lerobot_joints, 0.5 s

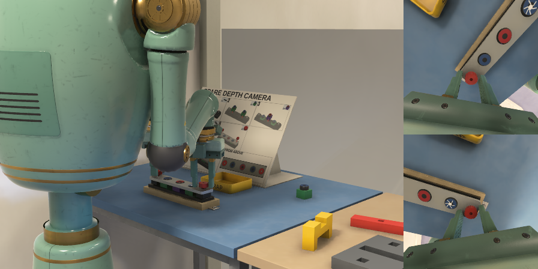R joints 4 -4 -8 108 122 139 -54, 352 -184 66, 0 -1 -100, 13 -99 1, 34. L joints 43 0 -60 69 71 -112 1, 435 -5 67, -1 1 -100, -100 0 1, 35. Torso joints 422. Base. Camera -1105 -790 496, 91 38 -18, 38 -92 -1
{"right_j1.pos": 3.7, "right_j2.pos": -4.1, "right_j3.pos": -7.8, "right_j4.pos": 107.6, "right_j5.pos": 121.9, "right_j6.pos": 139.2, "right_j7.pos": -54.3, "right_grip.pos": 31, "left_j1.pos": 43.4, "left_j2.pos": 0.4, "left_j3.pos": -60.2, "left_j4.pos": 69.4, "left_j5.pos": 70.7, "left_j6.pos": -112.1, "left_j7.pos": 0.8, "left_grip.pos": 32, "t1.pos": 422.4, "forward.pos": 0.0, "left.pos": 0.0, "turn_left.pos": 0.0}

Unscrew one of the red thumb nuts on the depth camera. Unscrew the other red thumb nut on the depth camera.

{"right_j1.pos": 3.7, "right_j2.pos": -4.9, "right_j3.pos": -7.2, "right_j4.pos": 107.6, "right_j5.pos": 121.0, "right_j6.pos": 139.0, "right_j7.pos": 6.5, "right_grip.pos": 31, "left_j1.pos": 47.5, "left_j2.pos": 2.5, "left_j3.pos": -67.2, "left_j4.pos": 69.4, "left_j5.pos": 75.6, "left_j6.pos": -107.7, "left_j7.pos": -60.4, "left_grip.pos": 32, "t1.pos": 422.6, "forward.pos": 0.0, "left.pos": 0.0, "turn_left.pos": 0.0}
